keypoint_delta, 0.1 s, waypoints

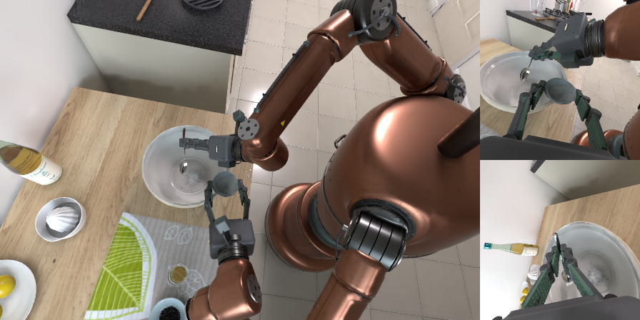R -82 621 301, -76 56 32, 65 64 42, 7. L 31 608 165, -8 47 88, 100 0 9, 69. Camera 782, 11 92 38, 99 -11 0

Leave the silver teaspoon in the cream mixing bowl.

R482497500537543507534532493 L450500453492502499505501499
